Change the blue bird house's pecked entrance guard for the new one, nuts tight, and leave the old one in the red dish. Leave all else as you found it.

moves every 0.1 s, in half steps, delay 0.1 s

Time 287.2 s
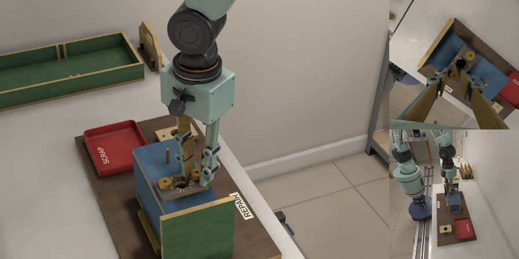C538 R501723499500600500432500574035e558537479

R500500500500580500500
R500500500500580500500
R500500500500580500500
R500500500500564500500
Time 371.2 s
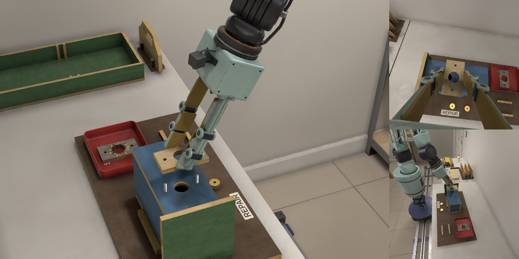C538 R494711499457589484463499593054e575530488

R499534485
R500522496
hold
R500502500
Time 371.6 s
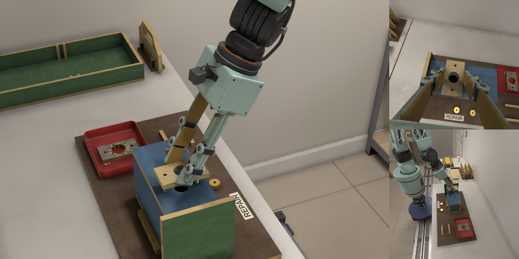C538 R494717496457589482462500592054e570533489

hold
hold
R500502500
R500506500
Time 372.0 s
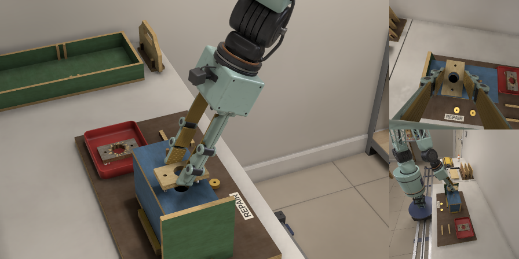C538 R494717496457589482462500592054e570533489

R500510500
R500510500
R500510500
R500510500
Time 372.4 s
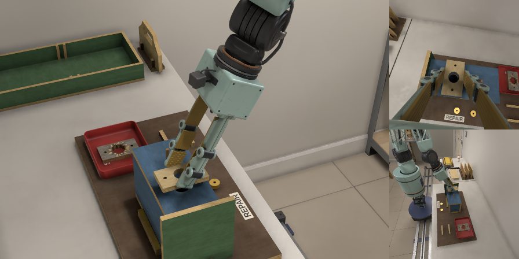C538 R493719496457589482462500592054e567534490

R500512500
R500512500
R500512500
R500510500
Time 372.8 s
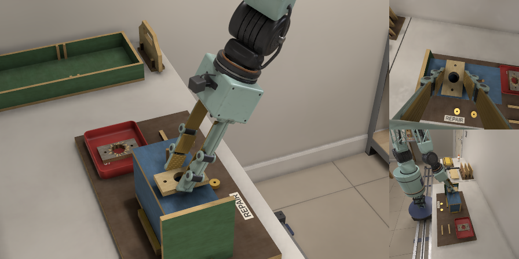C538 R493722496457589482462500592054e565536491

R500510500
R500510500
R500512500
R500512500
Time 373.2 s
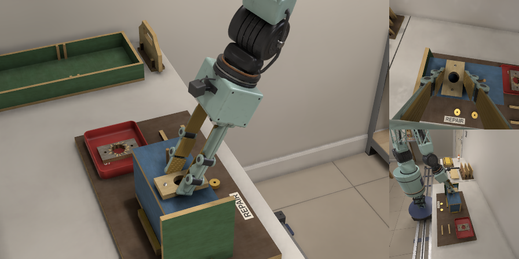C538 R493724496457589482462500592054e563538492

R500508500
hold
hold
R500500500
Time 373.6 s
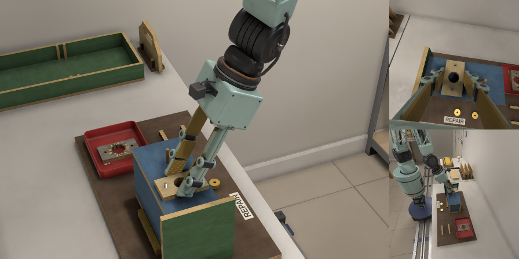C538 R493725496457589482462500592054e562538493

hold
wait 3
R500500500500500500519
hold
hold
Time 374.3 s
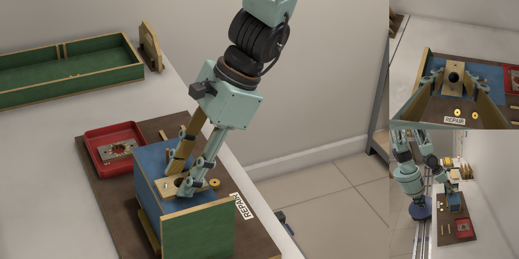C538 R493725496457589482462500592068e562538493

hold
hold
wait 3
R503486501
R507470505503498501500
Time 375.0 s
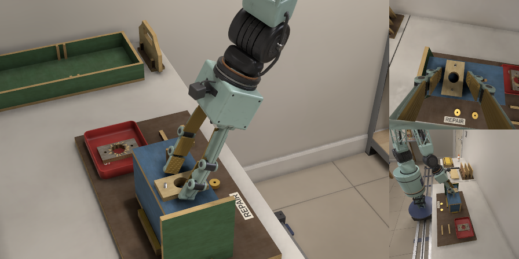C538 R493724496457589482462500592074e563537492

R516454515509484500500
R519448526516468501497
R520460541522452500500
R522480549525440501492
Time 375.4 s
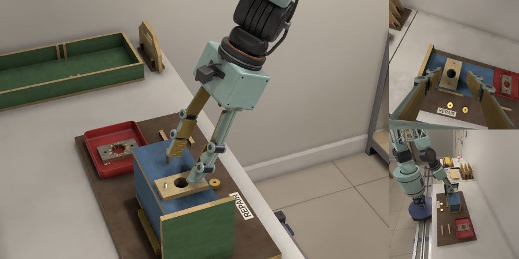C538 R498714501460590483443490581071e574531490

R520496555527434500500
R522500556526434499495
R522502554526434499500
R522502554524434499494
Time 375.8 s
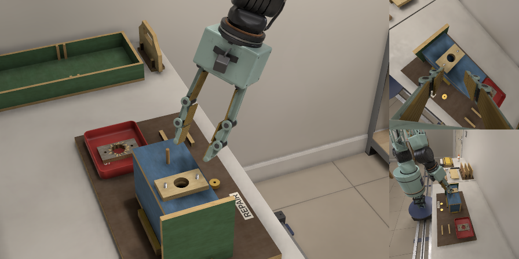C538 R502713512467593482414478547061e576531493

R524502555526434499500
R522502556527436500495
R522502554527436500500
R523504551526434499495
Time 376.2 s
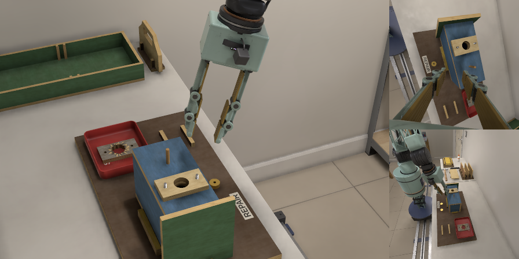C538 R507713525475596486404473489049e578532498

R519512544523434498500
R514520538521434499500
R511532528519432498500
R506540517518432496500
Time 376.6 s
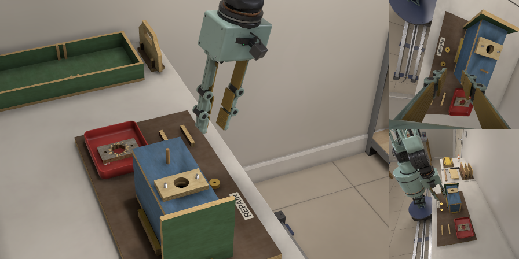C538 R511717533482598489423479440044e575535503

R502550508515432495500
R501556502513432496500
R502560499513432494500
R502560499513432494500
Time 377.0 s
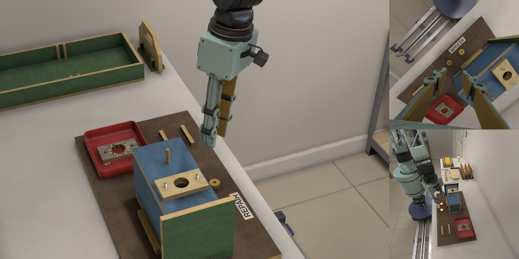C538 R511729535490599491464488408044e564542507

R499558498513432494500
R502558499511432495500
R500560500512432497500
R501562502512436497500
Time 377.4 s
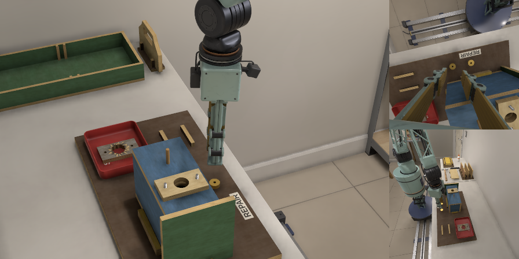C538 R511742534498600496515496401044e553550510

R500560500510454497500
R499558498505474497500
R502542499
R503524501503498501500
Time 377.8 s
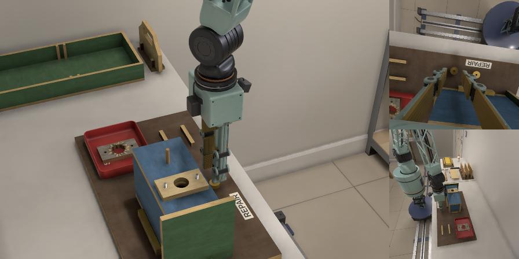C538 R511754534501600499538499408044e544558513

hold
R500502500
hold
hold
R500512500
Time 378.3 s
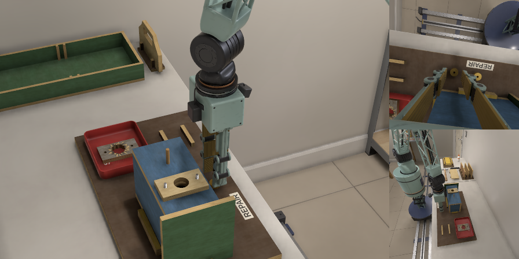C538 R511755534500600500538500408044e543559513

R500524500
R500528500
R500524500
R500518500
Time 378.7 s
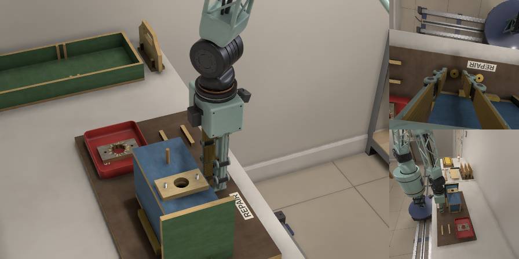C538 R511760534500600500538500408044e540563516

R500516500
hold
R500504500
hold
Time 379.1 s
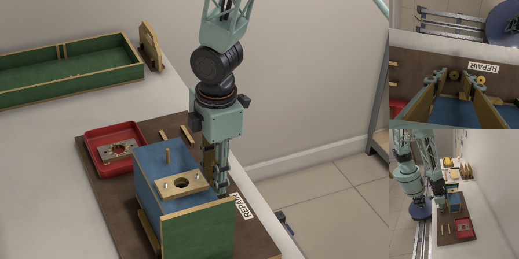C538 R511763534500600500538500408044e538565516

R500500500500500500466
hold
hold
hold
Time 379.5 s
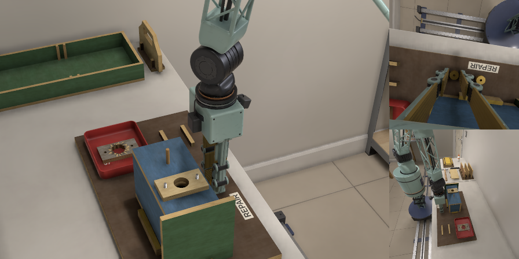C538 R511763534500600500538500408026e538565516

hold
hold
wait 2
R500484500
R500464500500496500500
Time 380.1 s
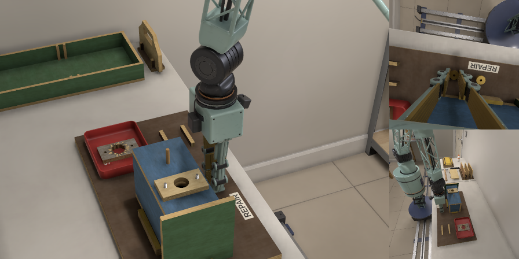C538 R511762534500600500538500408024e539564516

R500436500500484500500
R498418501499470498500
R502402499499454498500
R500398500497442499500
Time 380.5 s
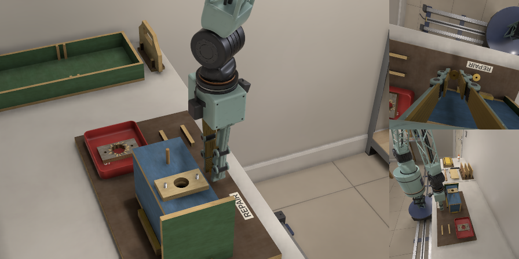C538 R511748534500600501553501415024e550551509

R500394500497438499500
R497398499499436498500
R493406490499432498500
R485420478499430498500
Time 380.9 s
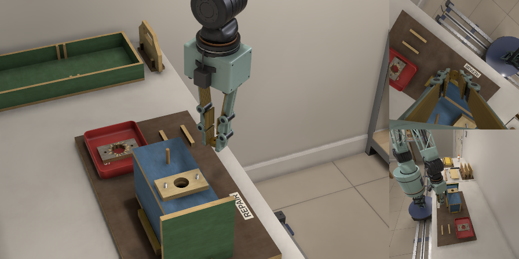C538 R511725534499600500586501449024e564539499

R475442461499430498500
R466462448499430498500
R458482436499430498500
R454496429498430501500
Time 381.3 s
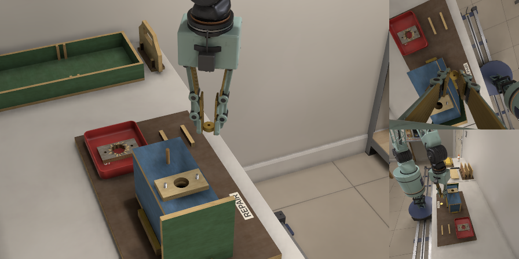C538 R506714527500600501600500493024e567535491

R452502423496430502500
R451500422496430502500
R451500422496430502500
R452502423496430502500
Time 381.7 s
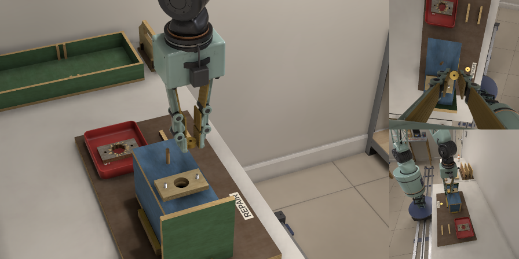C538 R495713509501600501586498550024e561536480

R454502427496434502500
R459506433496440502500
R472516456496452502500
R485524478496468502500
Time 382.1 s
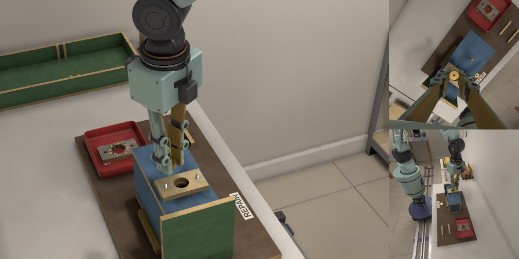C538 R486714494501600502553498585024e555538473

R495524494495484503500
R499518498496494502500
R501510502
hold
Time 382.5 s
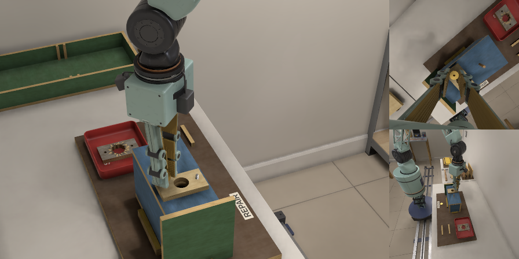C538 R485719492500600500543500590024e552539474

hold
hold
hold
R500504500
R500508500
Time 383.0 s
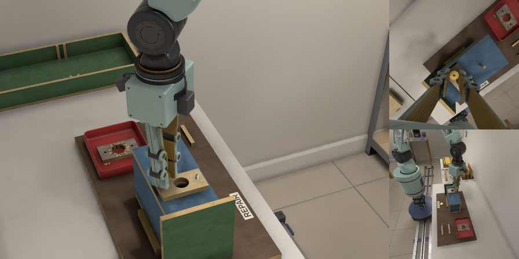C538 R485719492500600500543500590024e552540474

R500510500
R502510499
R502510499
R500512500
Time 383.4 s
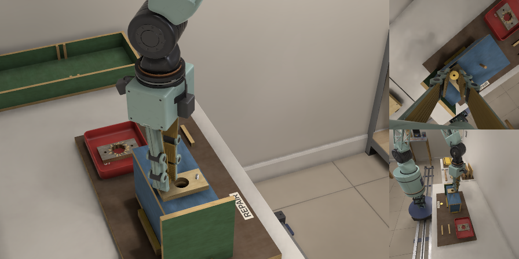C538 R485721492500600500543500590024e551540475

hold
hold
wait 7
R500502500500504500500
R498502501500534500500
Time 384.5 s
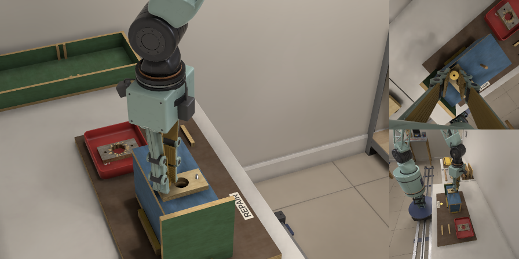C538 R485722492500600500544500590024e550541475

R499502503500564500500
R501502502500580500500
R501502502500582500500
R501502502502582499500
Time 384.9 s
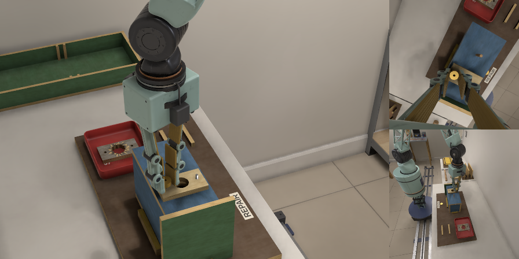C538 R485722492500600499584500554024e550541475

R501502502502582499500
R501502502500584500500
R501502502500584500500
R501502502500582500500
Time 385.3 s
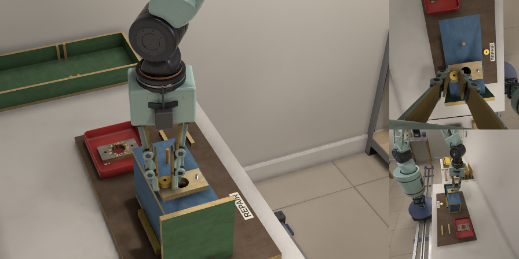C538 R485722492500600500600500495024e550541475

R501502502500582500500
R501502502500582500500
R501502502502582499500
R503502501499582498500
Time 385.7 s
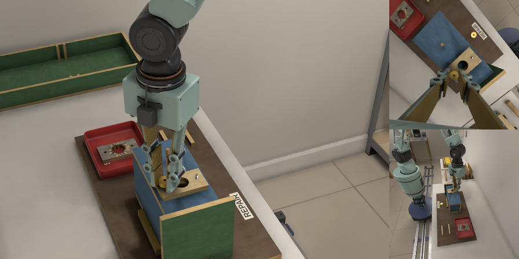C538 R485722492500600500578500438024e550541475

R503502501499582498500
R503502501500582500500
R502502499502582499500
R502502499499582498500
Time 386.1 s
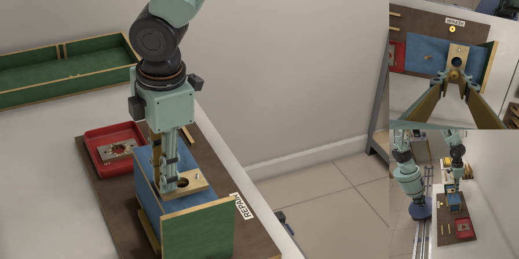C538 R485722492500600500528500404024e550541475

R502502499499582498500
R502502499500582500500
R502502499500582500500
R502502499500582500500
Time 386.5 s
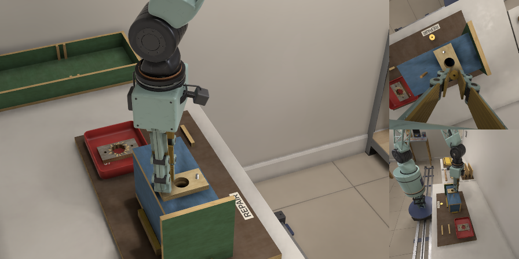C538 R485722493500600500467500405024e550541475

R502502499500582500500
R502502499500582500500
R502502499499584498500
R501502497499584498500
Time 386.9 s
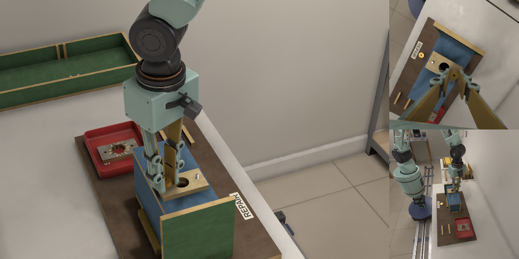C538 R485722493500600500418500442024e550541475

R501502497498582501500
R501502497500582500500
R501502497500582500500
R501502497500582500500
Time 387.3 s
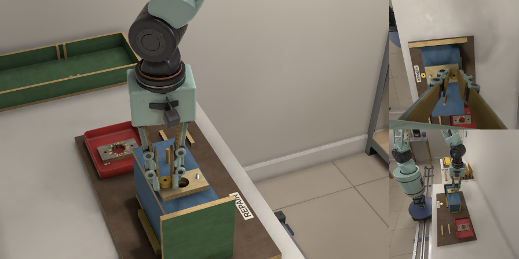C538 R485722493500600501400500493024e550541475

R501502497498582501500
R499502498498582501500
R499502498498582501500
R499502498500582500500
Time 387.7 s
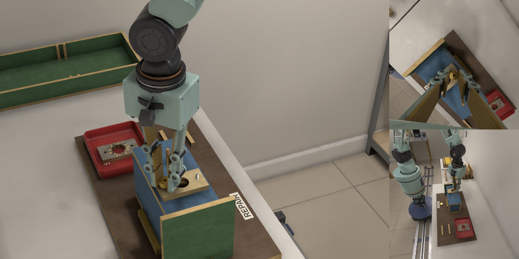C538 R485722493500600500419500558024e550541475

R499502498500582500500
R499502498500582500500
R499502498500582500500
R499502498500582500500
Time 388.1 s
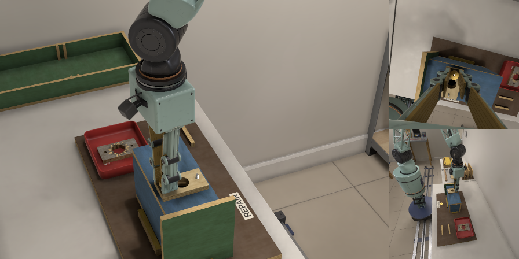C538 R485722492500600500467500595024e550541475

R499502498500572500511
R497502499500542500500
hold
R500500500
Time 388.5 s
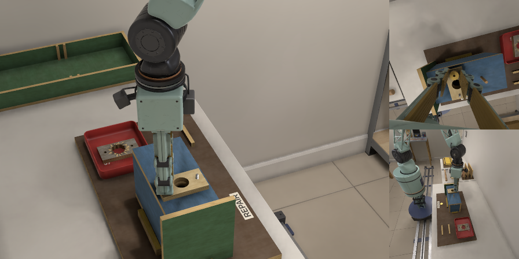C538 R485723492500600500501500600035e550541475

R502498499500488500500
R500500500500458500500
R500500500500430500500
R500500500500420500500
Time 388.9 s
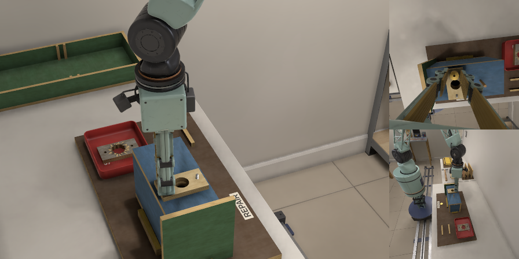C538 R485722492500600500473500596035e550541475

R500500500498418501500
R500500500498418501500
R501500502500418500500
R500500500500418500500
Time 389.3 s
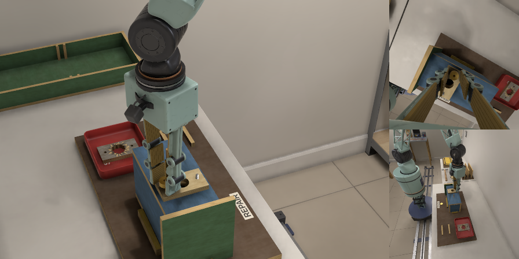C538 R485722492500600500422500562035e550541475

R500500500500418500500
R500500500500418500500
R500500500500418500500
R500502500500418500500
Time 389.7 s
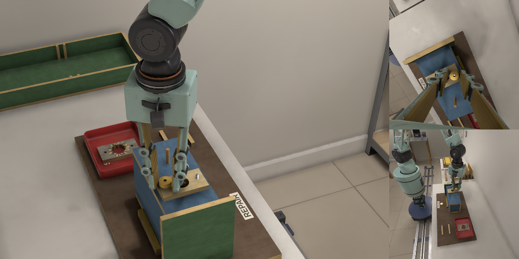C538 R485722492500600500400500504035e550541475

R500500500500418500500
R500500500500420500500
R500500500500420500500
R500500500500418500500
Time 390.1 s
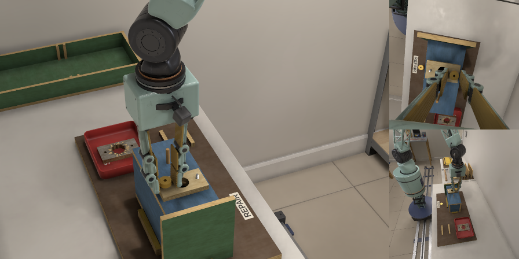C538 R485722492500600500416500446035e550541475

R500500500500418500500
R500500500500418500500
R500500500500418500500
R500500500500418500500
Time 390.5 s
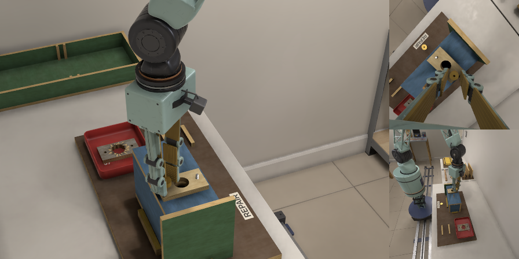C538 R485722492500600500463500407035e550541475

R500500500500418500500
R500500500500418500500
R500500500500418500500
R500500500500418500500
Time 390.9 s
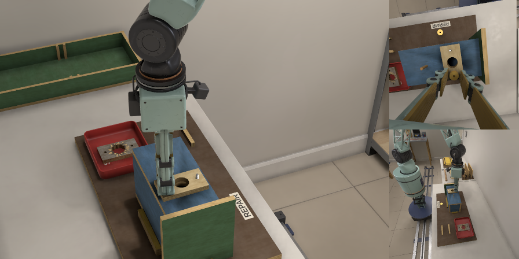C538 R485722492500600500525500403035e550541475

R500500500500418500500
R500500500500418500500
R500500500500418500500
R500500500500420500500
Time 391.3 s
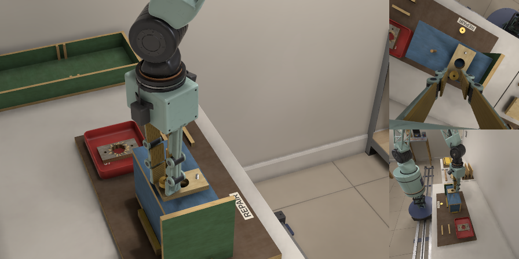C538 R485722492500600500577500436035e550541475

R500500500500420500500
R500500500500418500500
R500500500500418500500
R500500500500418500500
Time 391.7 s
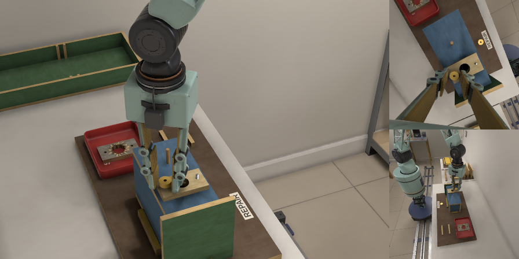C538 R485722492500600500600500492035e550541475

R500500500500418500500
R500500500500418500500
R500500500500434500500
R500500500500466500500
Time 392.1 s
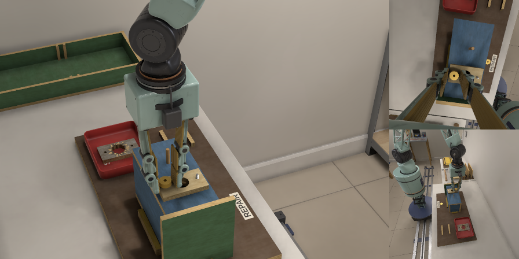C538 R485722492500600500588500548035e550541475

hold
hold
hold
R500500500500500500475
R500500500500506500500
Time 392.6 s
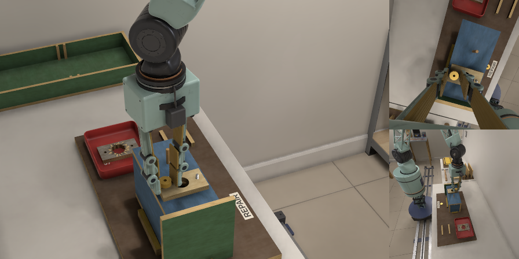C538 R485722492500600500586500552035e550541475

R500500500500536500500
R500500500500566500500
R500500500500580500500
R500500500500582500500
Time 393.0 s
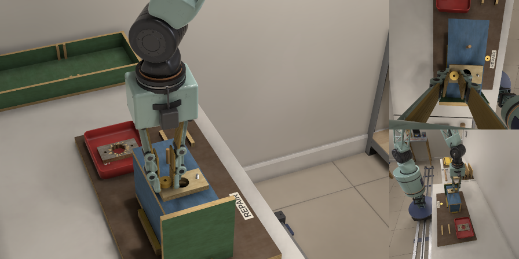C538 R485722492500600500599500513024e550541475

R500500500500582500500
R500500500500582500500
R500500500500582500500
R500500500500582500500
